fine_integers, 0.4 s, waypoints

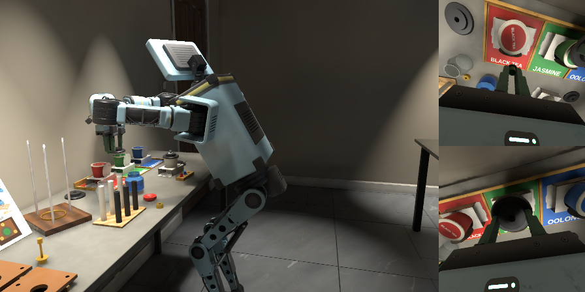R 596 9 139, 1 0 -100, 0 -100 0, 55. L 523 188 179, 0 0 -100, 0 -100 0, 13. Base. Camera -441 1565 533, 28 -94 -21, -96 -28 -1
59556,941,13931,31388,37,144,5482,52273,18772,17855,31370,74,48,1334,0,0,0

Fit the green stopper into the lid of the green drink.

57685,798,12566,31398,29,116,5096,52274,18758,17858,31375,76,48,1126,-10,-8,-2
